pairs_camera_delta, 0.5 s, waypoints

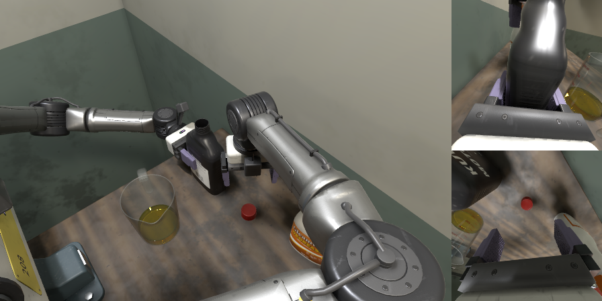R 53 53 677, 4 66 75, 100 -6 0, 92. L -61 14 814, 65 54 -53, -76 50 -41, 57. Camera 708, -4 -66 -75

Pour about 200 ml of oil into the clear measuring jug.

R: position x=+0 y=+0 z=+0 | L: position x=+0 y=+2 z=+0 rotation rx=+0.3 ry=-0.2 rz=+0.1 grip=+23
